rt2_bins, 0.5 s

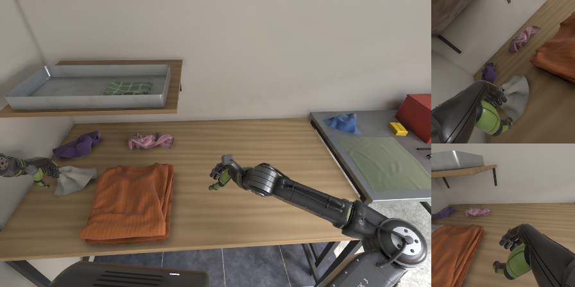R 480 -124 195, 10 63 -77, 99 -17 -1, 36, tips 15 22 125, 21 72 125, 4 72 125, -12 73 121, -27 75 109. L 594 486 99, 3 0 -100, -98 20 -3, 34, tips 15 -22 125, 21 -71 125, 4 -71 125, -12 -72 122, -28 -74 109. Base. Camera -16 -94 777, 76 -5 -65, -6 -100 1

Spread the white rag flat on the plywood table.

0 128 128 128 128 128 128 161 128 128 128 128 128 128 128 128 128 128 128 128 128 128 128 148 137 93 129 132 128 169 128 127 128 128 128 128 128 129 128 128 129 128 128 129 128 128 128 128
